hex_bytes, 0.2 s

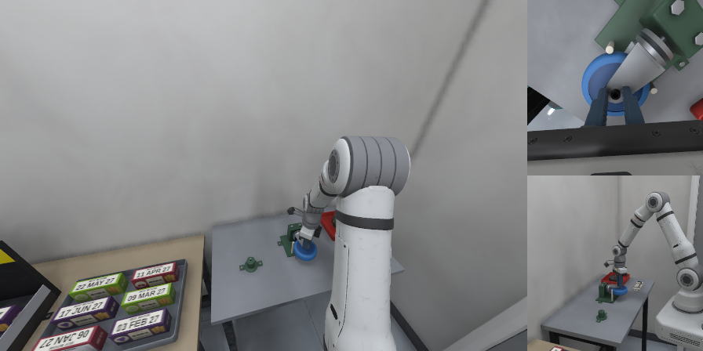R 183 641 494, -1 100 0, 49 0 87, 19. Camera 744, 0 52 86, 100 0 0

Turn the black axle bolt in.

8058037F780B7DD294D36
